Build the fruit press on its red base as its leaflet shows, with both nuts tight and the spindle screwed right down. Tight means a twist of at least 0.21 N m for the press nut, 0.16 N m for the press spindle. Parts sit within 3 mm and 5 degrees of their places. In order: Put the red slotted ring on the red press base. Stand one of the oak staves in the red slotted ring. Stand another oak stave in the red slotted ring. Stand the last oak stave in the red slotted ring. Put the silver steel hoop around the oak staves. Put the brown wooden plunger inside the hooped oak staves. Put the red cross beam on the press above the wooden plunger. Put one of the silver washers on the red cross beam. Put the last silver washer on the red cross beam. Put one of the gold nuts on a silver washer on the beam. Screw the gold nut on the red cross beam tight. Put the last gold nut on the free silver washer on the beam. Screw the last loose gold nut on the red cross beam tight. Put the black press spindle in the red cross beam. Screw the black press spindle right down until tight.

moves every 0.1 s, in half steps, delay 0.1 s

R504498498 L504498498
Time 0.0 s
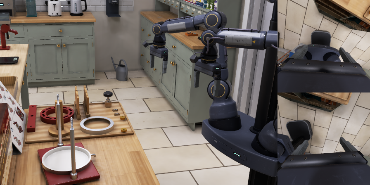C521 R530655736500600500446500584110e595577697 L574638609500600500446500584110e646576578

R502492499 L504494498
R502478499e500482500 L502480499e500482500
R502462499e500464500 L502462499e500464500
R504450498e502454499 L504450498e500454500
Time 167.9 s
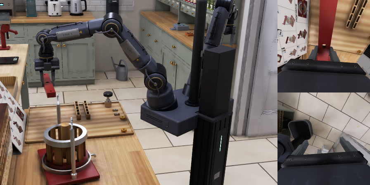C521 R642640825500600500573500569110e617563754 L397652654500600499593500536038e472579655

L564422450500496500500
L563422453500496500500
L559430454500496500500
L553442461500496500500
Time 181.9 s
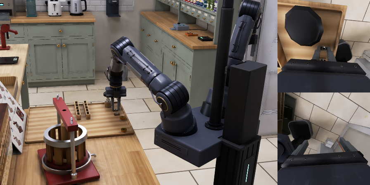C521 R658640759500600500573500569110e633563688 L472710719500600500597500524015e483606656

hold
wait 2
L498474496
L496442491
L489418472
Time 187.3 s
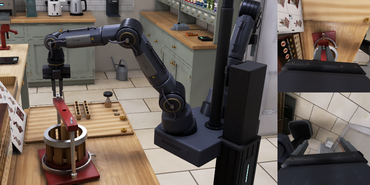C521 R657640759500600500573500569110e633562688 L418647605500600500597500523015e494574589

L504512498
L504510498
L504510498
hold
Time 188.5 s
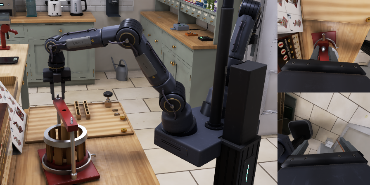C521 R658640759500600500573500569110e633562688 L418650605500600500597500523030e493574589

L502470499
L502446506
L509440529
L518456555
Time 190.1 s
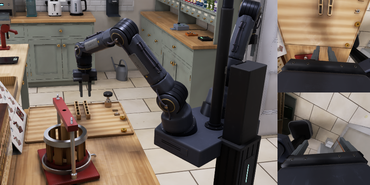C521 R658640759500600500573500569110e633563688 L440668659500600499597500523027e488577604

L550554579501500502505
L552554580
L553554576
L555556577502498499500
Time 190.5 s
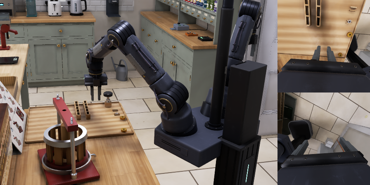C521 R658640759500600500573500569110e633563688 L451679677500600499597500523022e484581616

L558556578
L557552576
L561554575
L558554569
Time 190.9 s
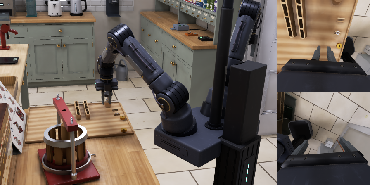C521 R658640759500600500573500569110e633563688 L463691693500600500597500524022e482587630

L556554564
L544550549e500536554
L528546532
L512536513
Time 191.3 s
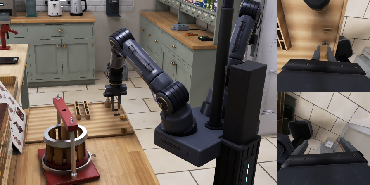C521 R658640760500600500573500569110e633563688 L473703705500600500597500524022e483594644

L504520500
hold
hold
L499498498
hold
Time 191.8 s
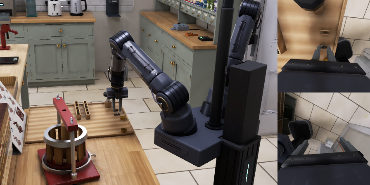C521 R658640759500600500573500569110e633563688 L474707706500600500597500524022e483597647

hold
L498498496
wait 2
L499500498
L499508498
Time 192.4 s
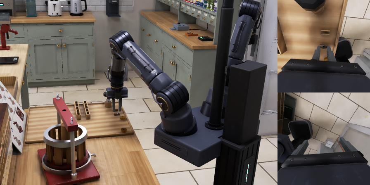C521 R658640759500600500573500569110e633563688 L474706706500600500597500524022e483597647

L499516498
L498518496
L500516496
L501510497
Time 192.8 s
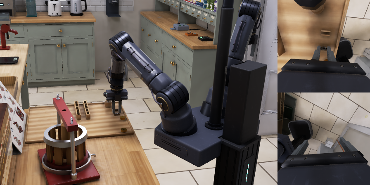C521 R658640759500600500573500569110e633563688 L474710706500600500597500524022e482598648

hold
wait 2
L501502497500500500490
hold
hold
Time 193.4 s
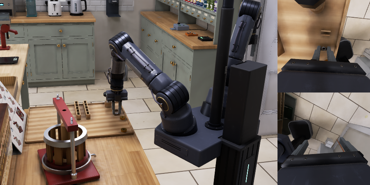C521 R658640759500600500573500569110e633563688 L474710706500600500597500524020e482599648

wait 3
L501502497500500500496
hold
hold
L498474496
L498444490
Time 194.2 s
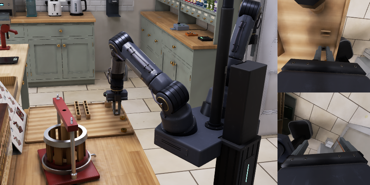C521 R658640759500600500573500569110e633563688 L474710706500600500597500524015e482599649

L491420471
L482420445500498500500
L471432419500496500500
L468450405499494498500
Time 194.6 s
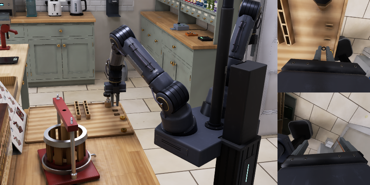C521 R658640759500600500573500569110e633563688 L471695699500600500597500525015e484590639

L463458398499494498500
L464460400500494500500
L466460400500494500500
L467460399498494501500
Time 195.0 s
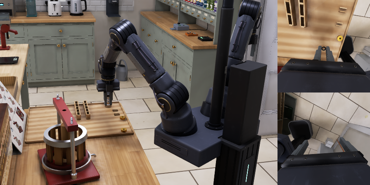C521 R658640759500600500573500569110e633563688 L463686679500600501596500529015e485581622

L468458396497494499500
L470458395500492500500
L471460397500492500500
L474460398500494500500
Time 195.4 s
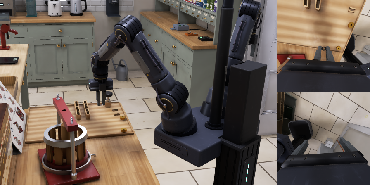C521 R658640759500600500573500569110e633563688 L457677657500600501594500534015e491574606

L476460398499494498500
L477460397500492500500
L479460396498492501500
L478458394498492501500
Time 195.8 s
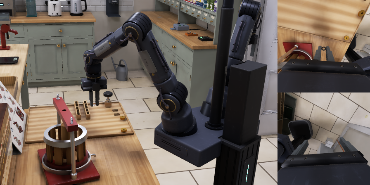C521 R658640759500600500573500569110e633563688 L451669636500600501592500538015e500569594

L481458395500492500500
L483460395500492500500
L484460396500494500500
L486460396497494499500
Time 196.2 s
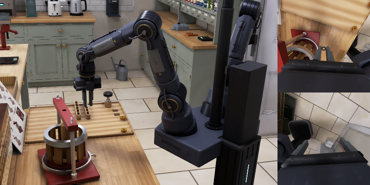C521 R658640759500600500573500569110e633563688 L447661615500600501590500543015e510566588

L487460393497492499500
L487460395500492500500
L489460394500494500500
L492460395500494500500
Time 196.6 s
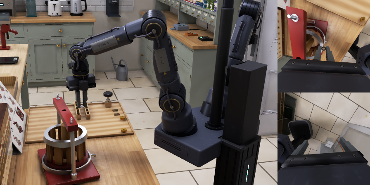C521 R658640759500600500573500569110e633563688 L444652593500600501588499548015e516565585

L494460395498494501500
L494460396498494501500
L496460394500494500500
L496462396500494500500
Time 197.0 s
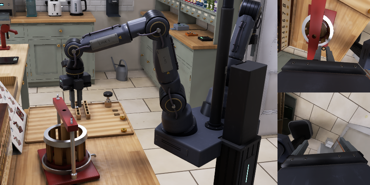C521 R658640759500600500573500569110e633563688 L443644571500600500586500551015e517564585

L497468402
L498476415498498501500
L498498442
L500518468500498500500
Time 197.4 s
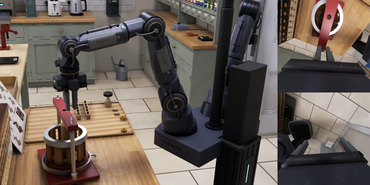C521 R658640759500600500573500569110e633563688 L442638552500600500584500554015e512566585

L501520487
L500508496
hold
hold
hold
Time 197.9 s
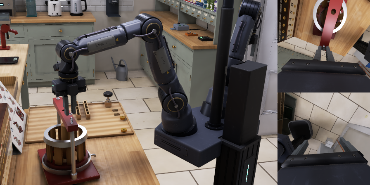C521 R658640759500600500573500569110e633563688 L442641549500600500584500554015e510567584

hold
L503500501
L503500503
hold
L500498500
hold
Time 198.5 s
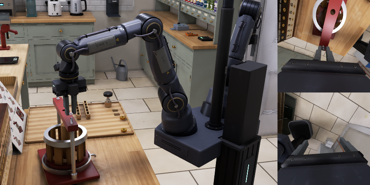C521 R658640759500600500573500569110e633563688 L442641550500600500584500554015e510567584

hold
L503502497
L506506493
L507506491
L505506491
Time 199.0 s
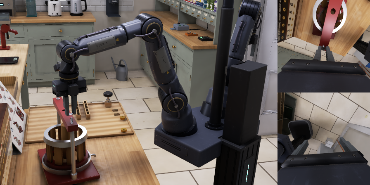C521 R658640759500600500573500569110e633563688 L442642549500600500584500554015e510567584

L504508494
L503510497
L503512497
L501512497
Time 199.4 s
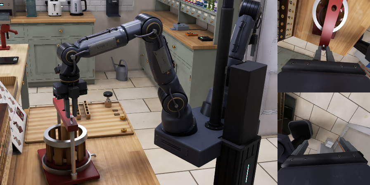C521 R658640759500600500573500569110e633563688 L443643548500600500584500554015e510567584

L502512499
L500510500
L500510500
L502510499
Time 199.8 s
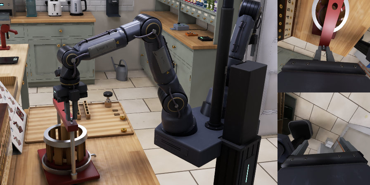C521 R658640759500600500573500569110e633563688 L443646548500600500584500554015e509567584

L502512499
L502512499
L500512500
hold
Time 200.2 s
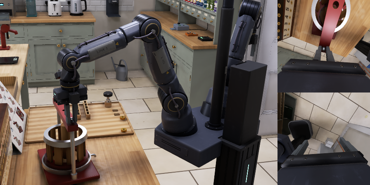C521 R658640759500600500573500569110e633563688 L443649548500600500584500554015e508568584

L500502500
hold
hold
L502498499498500501514
L502498499498500501510
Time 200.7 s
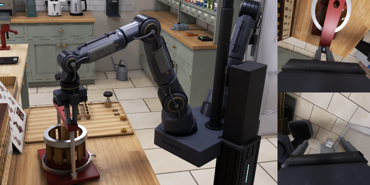C521 R658640759500600500573500569110e633563688 L443650548500600500584500554014e508568584

L502498499500500500500
L500500500
hold
hold
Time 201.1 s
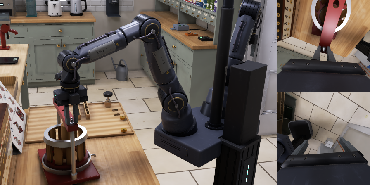C521 R658640759500600500573500569110e633563688 L443650548500600500584500554024e508568584

L502490499
L502466499
L501444508500498500500
L499438535500494500500
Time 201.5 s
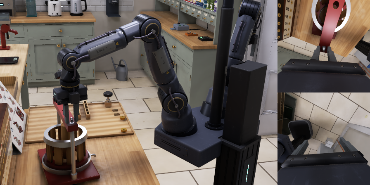C521 R658640759500600500573500569110e633563688 L443647548500600500584500554024e509567584

L497450562500490500500
L495488584500486500500
L495522599502482499500
L495540604502478499500
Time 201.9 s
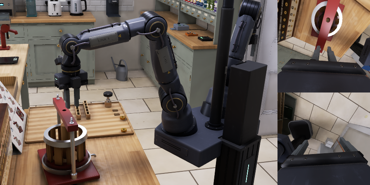C521 R658640759500600500573500569110e633563688 L442638559500600500580500560024e515565585

L497540605500476500500
L499540604500474500500
L503540602500474500500
L506542604500472500500
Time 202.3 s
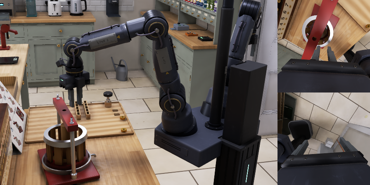C521 R658640759500600500573500569110e633563688 L442646581500600500569500572024e516565585

L508540605500470500518
L511540601503470501500
L515540600503470501500
L519540600500470500500
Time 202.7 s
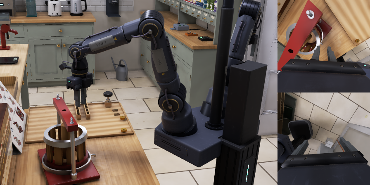C521 R658640759500600500573500569110e633563688 L443656605500600500550500586024e512566587

L522540601500468500500
L525540598503468501500
L529542598502468499500e463512520
L531542597500468500500
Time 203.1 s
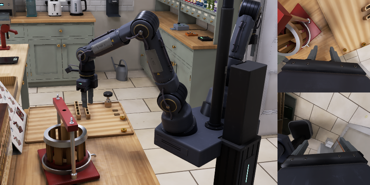C521 R658640759500600500573500569110e633563688 L447664624500600500532500595042e507567590

L533542597500468500500
L539540596503470501500
L541540591503470501500
L544540592500470500500
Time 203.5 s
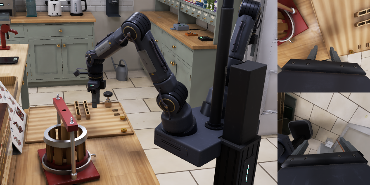C521 R658640759500600500573500569110e633563688 L454673644500600499511501599042e499570597

L545540590500470500500
L550540590502472499500
L553538587502474499500
L555538588503474501500
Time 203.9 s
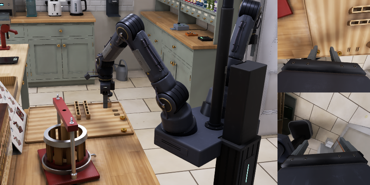C521 R658640759500600500573500569110e633563688 L464681664500600499490501599042e493573610

L557540587501474502500
L557542582500478500500
L553550578502480499500
L541560559502482499500
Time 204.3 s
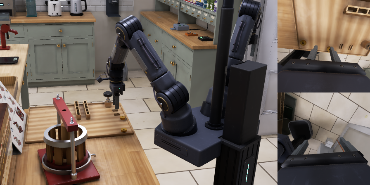C521 R658640759500600500573500569110e633563688 L476690682500600499472501596042e491578628

L526564537502488499500e492538559
L513556516501494502500e489532541
L506542504e491524525
L502520499e496510512
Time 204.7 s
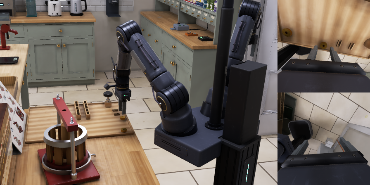C521 R658640759500600500573500569110e633563688 L482704692500600499463501593042e490586642

L499504498502500499500e499502503
hold
hold
hold
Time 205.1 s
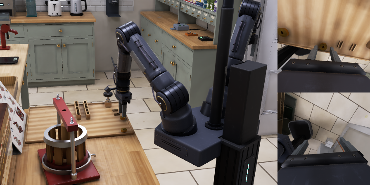C521 R658640759500600500573500569110e633563688 L482705692500600500463500593042e490586643

hold
L500498496
hold
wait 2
L501514497
